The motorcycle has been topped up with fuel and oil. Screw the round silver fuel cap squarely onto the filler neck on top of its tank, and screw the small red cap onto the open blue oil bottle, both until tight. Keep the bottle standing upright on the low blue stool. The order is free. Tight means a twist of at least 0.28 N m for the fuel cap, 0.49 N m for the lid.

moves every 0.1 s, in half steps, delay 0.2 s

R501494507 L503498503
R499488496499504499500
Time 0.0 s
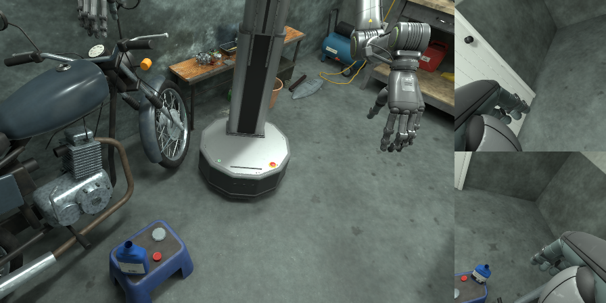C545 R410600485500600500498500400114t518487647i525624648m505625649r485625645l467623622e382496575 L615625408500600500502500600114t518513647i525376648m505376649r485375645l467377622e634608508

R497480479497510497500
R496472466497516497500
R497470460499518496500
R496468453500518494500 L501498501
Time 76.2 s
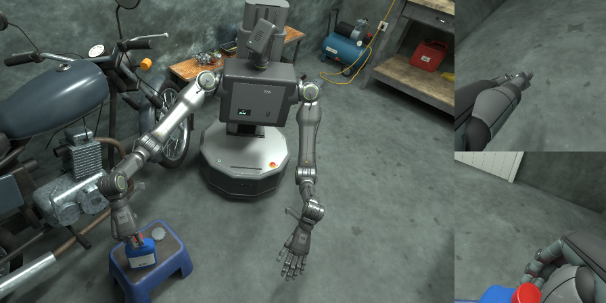C545 R429768390513599504524501403031t518531648i529579649m508581649r488551567l474550560e427740491 L590809407478596515516488598035t566376588i532329615m506318622r479328616l453353601e625784501

R477492480499528501500
R485494486499518501500
R495500494499510501500
R499504499
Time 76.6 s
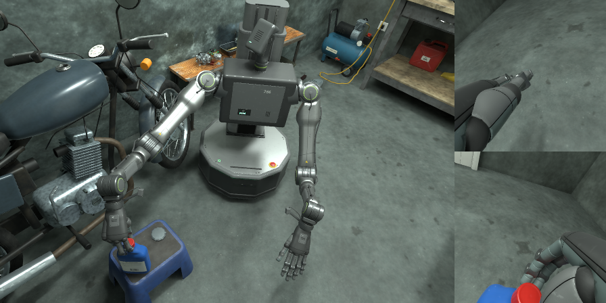C545 R425768386513599502508501400031t518531648i529579649m508581649r488551567l474550560e427739490 L590809407478596516516488598035t566376588i532329615m506318622r479328616l453353601e625784501

R501502501
R501500501
hold
hold
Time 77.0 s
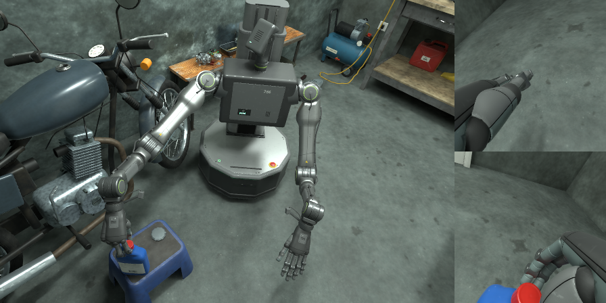C545 R425770385512599501506500400031t518531648i529579649m508581649r488551567l474550560e428740490 L590809407478596515516488598035t566376588i532329615m506318622r479328616l453353601e625784501

hold
R501502501t501516496i499492498m499492497
R500500500t499500500i500499500m500499500
R500498500t500499500i500501500m500501500
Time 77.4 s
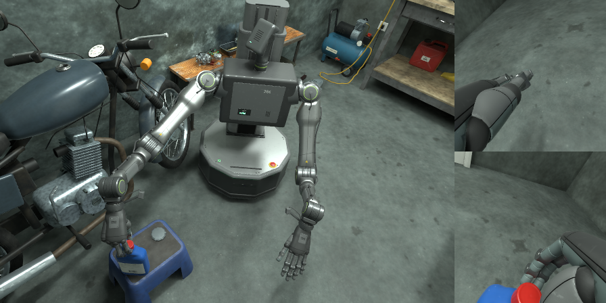C545 R425770385512599501507500400031t519531648i529579649m508581649r488551567l474550560e428740490 L590809407478596515516488598035t566376588i532329615m506318622r479328616l453353601e625784501

R499490501
R501468501t500501500i500501500m500501500
R503440503500502503500t500500499i500501500m500501500
R514408509497510508500t500496500i500505500m500505500r500500501l500500501
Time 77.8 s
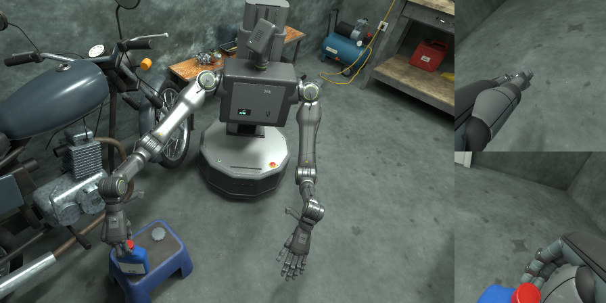C545 R425769385512599501506500400035t519528648i529581649m508582649r488551567l474550560e428740490 L590810407478596516516488598035t566376588i532329615m506318622r479328616l453353601e625784501

R527400519495520515500t500498500i499503500m500502500r500500503l500500503
R545428532493528519500t499496500i499504500m500504500r500499505l500499503
R558464545493532519500t499494500i500506500m500506500l501497506
R565494555495534518500t500491500i500509500m500509500r500497505l501499504
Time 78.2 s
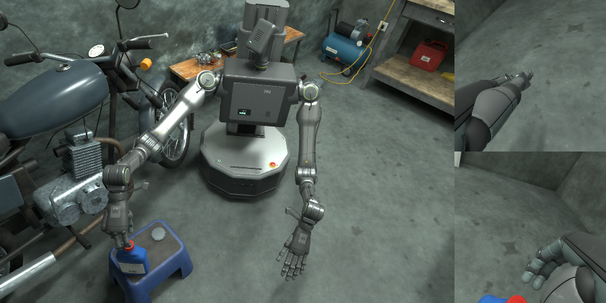C545 R430752389502600496494496400044t518525648i528586649m508587649r488550571l474549563e427739490 L590809407478596515516488598035t566376588i532329615m506318622r479328616l453353601e625784501

R567522566495540512500t500490500i500510500m500510500r500498505l500500502
R570552579494548508500t500490500i500510500m500511500r500499505l500500502
R563582586496552501500t500489500i500510500m500511500
R551598588497554497500t500491500i500509500m500509500r500500502l501500502
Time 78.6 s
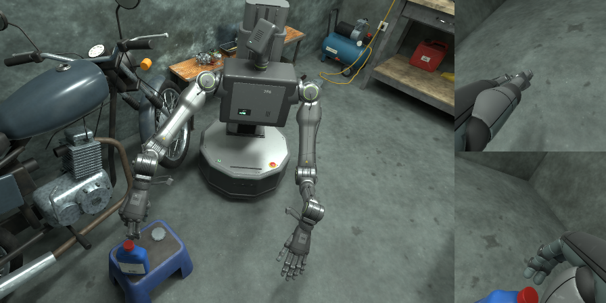C545 R440756399494599492472491405066t518514648i528598650m508599649r488548576l474548567e434755495 L590809407478596516516488598035t566376588i532329615m506318622r479328616l453353601e625784501

R535610584499556493500t500494500m500504500l501500502
R524618578502556490500r500500501
R509624567504554489500l500499501
R498628561506552489500l500499501
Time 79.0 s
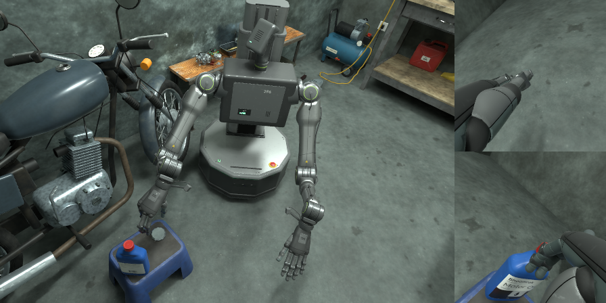C545 R447774414495599491441490420083t518505648i528606650m508607649r488548578l475547570e446775505 L590809407478596515516488598035t566376588i532329615m506318622r479328616l453353601e625784501

R486630550509548492500
R479628543510544494500
R480606531510534496500
R485580522509526498500
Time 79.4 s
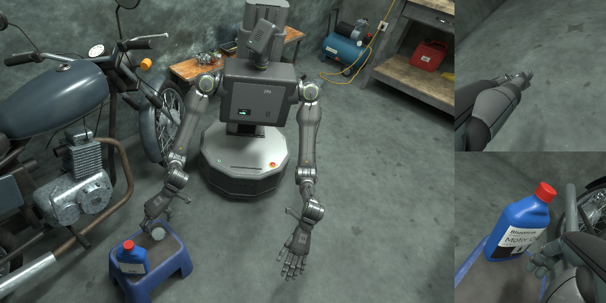C545 R445801425500600497417498444084t518505648i528606650m508607649r488548579l474546571e454786515 L590809407478596515516488598035t566376588i532329615m506318622r479328616l453353601e625784501

R489544512
R495520507
R500504503500502500500
hold
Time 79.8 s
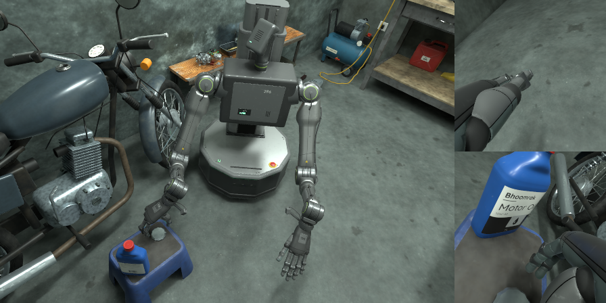C545 R443809427500600500412500452084t518505648i528606650m508607649r488548579l474546571e456789518 L590809407478596515516488598035t566376588i532329615m506318622r479328616l453353601e625784501

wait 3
R500496500
R500494500
hold
hold
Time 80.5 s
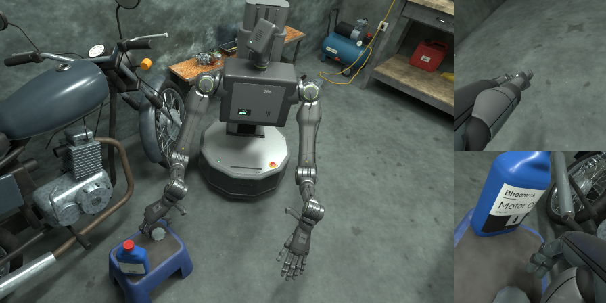C545 R443809427500600500412500452084t518505648i528606650m508607649r488548579l474546571e456789518 L590809407478596515516488598035t566376588i532329615m506318622r479328616l453353601e625784501

hold
R500520503
R498542504
R497552505
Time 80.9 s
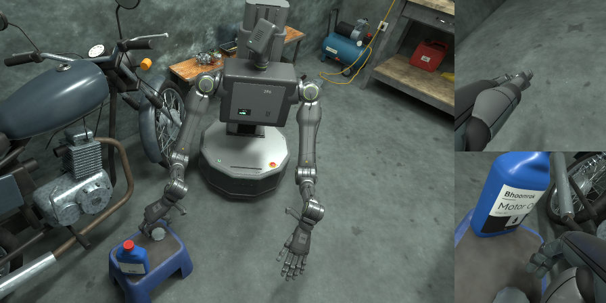C545 R443811427500600500412500452084t518505648i528606650m508607649r488548579l474546571e456789518 L590809407478596515516488598035t566376588i532329615m506318622r479328616l453353601e625784501

R498546504
R500536503
R500530503
R500516500
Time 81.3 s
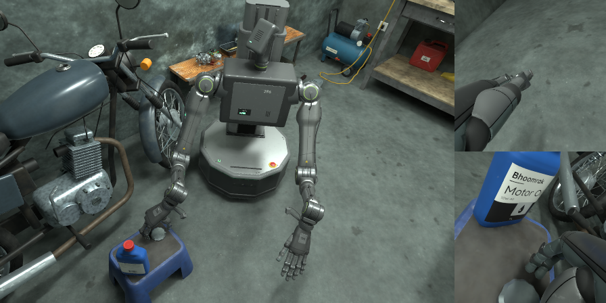C545 R443819427500600500412501452084t518505648i528606650m508607649r488548579l474546571e458792522 L590809407478596515516488598035t566376588i532329615m506318622r479328616l453353601e625784501

R500506500
hold
Rt500503500m500498500
R501500501500498500500t500506500i500496500m500495500
Rt500509500i500493500m500491500
Rt500510500i500490500m500489500
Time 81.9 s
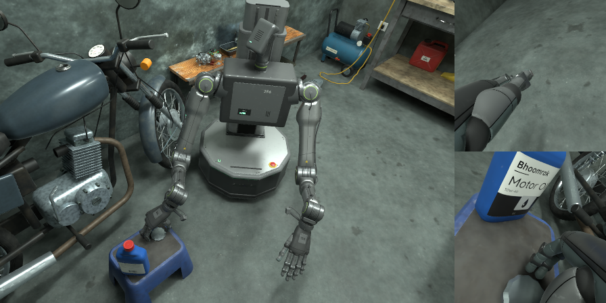C545 R442821427500600500412500452082t518506648i528606650m508606649r488548579l474546571e458792522 L590809407478596515516488598035t566376588i532329615m506318622r479328616l453353601e625784501

Rt500511500i500490500m500489500
Rt500498500i500490500m500489500
Rt500504500i500498500m500498500
Rt501519498i499495499m499494498r500500497l501501498
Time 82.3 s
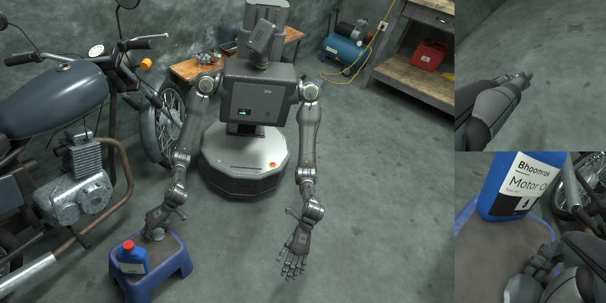C545 R442821427500600500413500451064t518514648i529596650m508596649r488548579l474546571e459793523 L590809407478596515516488598035t566376588i532329615m506318622r479328616l453353601e625784501

Rt502534494i499491498m499491497r500500496l501501497
Rt502535493i499487498m500487496
Rt502534493i498483498m500483496r500500496l501500497
Rm500482496l500500497
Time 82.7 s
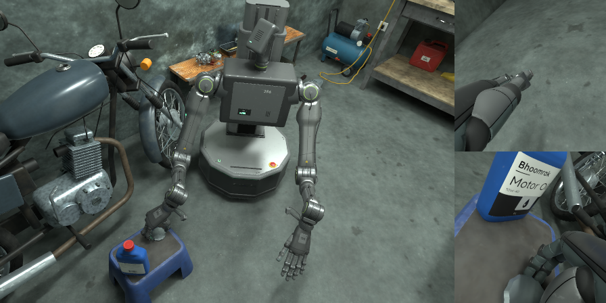C545 R443821427500600500413500451061t518516648i528595649m507596649r488548576l475547568e459793523 L590809407478596515516488598035t566376588i532329615m506318622r479328616l453353601e625784501

Rr500500497
Rr500501497l500501497
hold
Rt502534493r500501497l500501497
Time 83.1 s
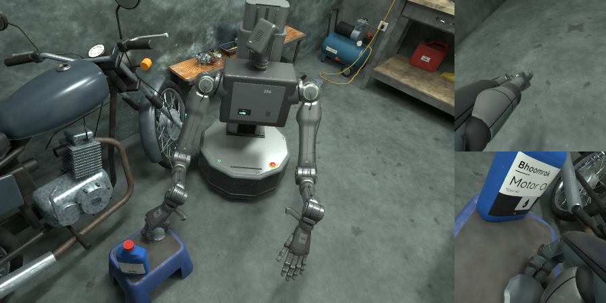C545 R443821427500600500413500451061t518516648i528595649m507595649r489548572l475547565e459793523 L590809407478596515516488598035t566376588i532329615m506318622r479328616l453353601e625784501

hold
Rr499501498l500501498
hold
hold
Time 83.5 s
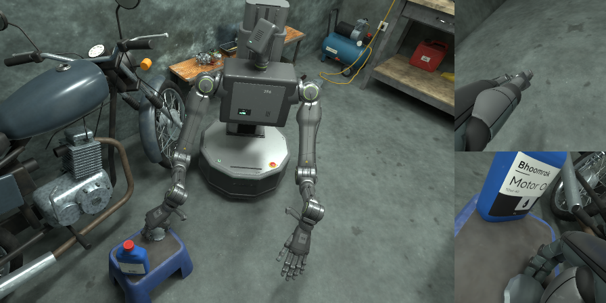C545 R443821427500600500413500451061t518516648i528595649m507595649r488549568l474549561e458793523 L590809407478596515516488598035t566376588i532329615m506318622r479328616l453353601e625784501

R501470501r500502499
R509442498
R540426488
R576434480
R609452473
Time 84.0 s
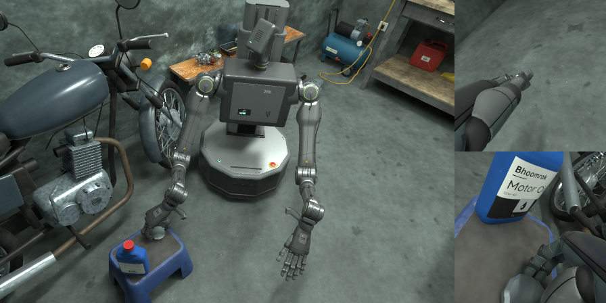C545 R444815427500600500413500451061t518516648i528595649m507595649r488551567l474549561e459791520 L590809407478596516516488598035t566376588i532329615m506318622r479328616l453353601e625784501

R625460466
R629468468
R624470471
R599476476
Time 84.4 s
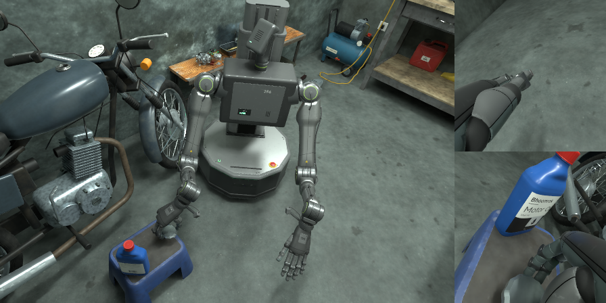C545 R466806421500600500413500451061t518516648i528595649m507595649r488551567l474549561e478789511 L590809407478596516516488598035t566376588i532329615m506318622r479328616l453353601e625784501

R570482483
R537490491
hold
L500498500
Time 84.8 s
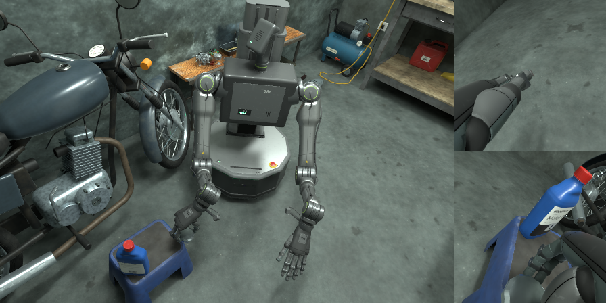C545 R480803418500600500413500451061t518516648i528595649m507595649r488551567l474549561e491787507 L590809407478596515516488598035t566376588i532329615m506318622r479328616l453353601e624784501

hold
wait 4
R499500501
hold
hold
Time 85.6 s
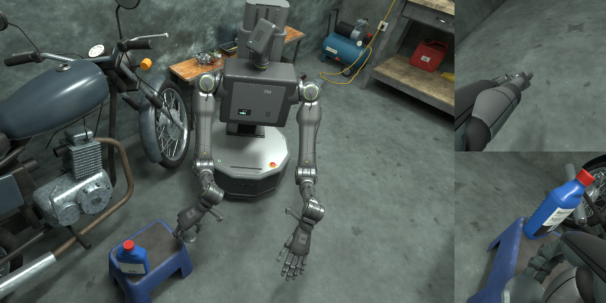C545 R481803418500600500413500451061t518516648i528595649m507595649r488551567l474549561e491787507 L590809407478596515516488598035t566376588i532329615m506318622r479328616l453353601e625784501

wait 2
R501494501 L501494501
R501488501t501534493e500490497 L501488501e499492499
R500478500e500482497 L500480500e499482499
R500470500e500472497 L500472500e499472499
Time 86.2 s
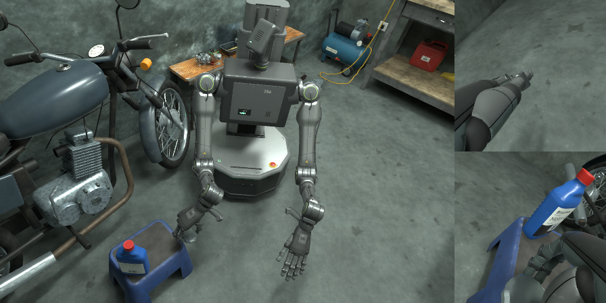C545 R481803418500600500413500451061t518516648i528595649m507595649r488551567l474549561e491786507 L590809407478596516516488598035t566376588i532329615m506318622r479328616l453353601e625784501

R500464500e501466499 L500466500e499466499
R500458500e501458499 L501458501e500460500
R500452500e501452499 L501452501e499454499
R499444501e500448497 L499444501e499450499
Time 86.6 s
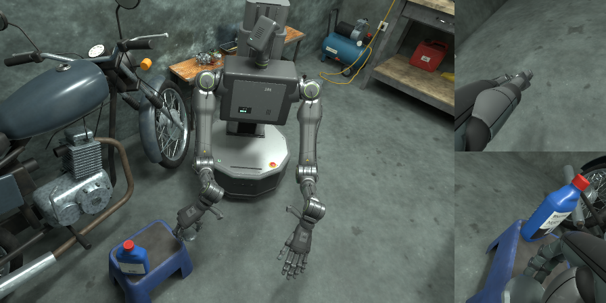C545 R481797418500600500413500451061t517516648i528595649m507595649r488551567l474549561e491781507 L590803407478596515516488598035t566376588i532329615m506318622r479328616l453353601e625778501

R500438503e499446496 L499438501e499446496
R500438503e500446494 L499438501e499446496
R500444500e500448497 L500444500e500448497
R500446500e500448497 L500448500e500450497
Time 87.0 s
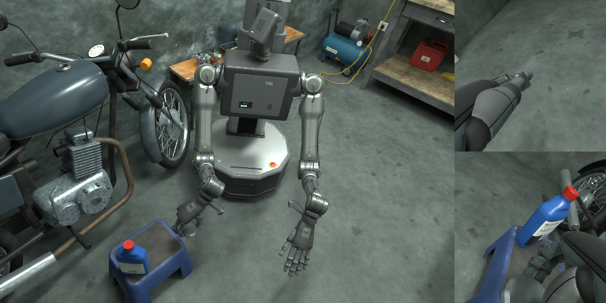C545 R481788418500600500413500451061t517516648i528595649m507595649r488551567l474549561e491771507 L590794407478596515516488598035t566376588i532329615m506318622r479328616l453353601e625769501

R500448500e500450497 L500448500e500450497
R500450503e501450499 L501450501e499452499
R500450503e501450499 L501450501e500450500
R500448500e501448499 L501450501e499450499
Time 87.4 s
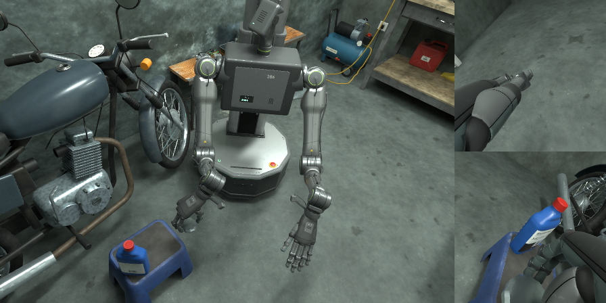C545 R481777418500600500413500451061t517516648i528595649m507595649r488551567l474549561e491762506 L590783407478596515516488598035t566376588i532329615m506318622r479328616l453353601e625760501

R500448500e500448497 L500450500e499450499
R500448500e500450497 L499448501e499450499
R500450503e501450499 L499450501e499450499
R500446503e500448497 L499446501e499448499
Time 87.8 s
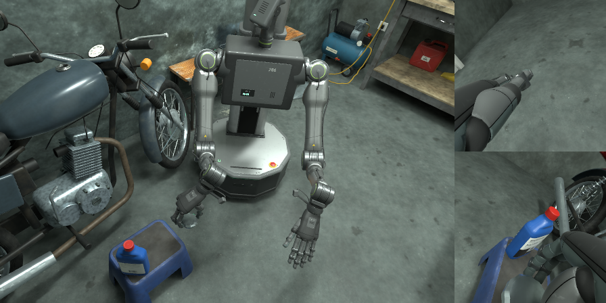C545 R481769418500600500413500451061t517516648i528595649m507595649r488551567l474549561e491753506 L590776407478596515516488598035t566376588i532329615m506318622r479328616l453353601e625751501

R500448503e501448499 L501448501e499448499
R500446500e500448497 L501446501e500448497
R500448500e500448497 L501448501e500450497
R500448500e500450497 L500448500e499450499
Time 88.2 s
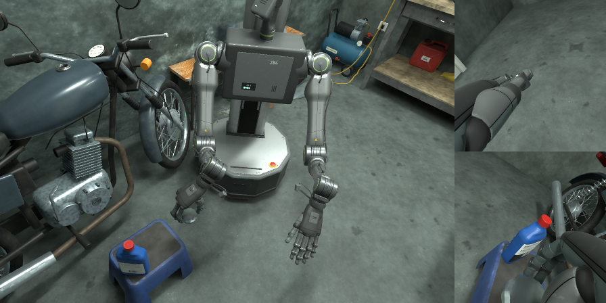C545 R481760418500600500413500451061t517516648i528595649m507595649r488551567l474549561e491744507 L590766407478596515516488598035t566376588i532329615m506318622r479328616l453353601e625742501

R499450501e500450497 L499450501e499450499
R500450503e500450497 L499450501e499450499
R500450503e501450499 L500452503e499450499
R501448501e500448497 L501448501e499448499
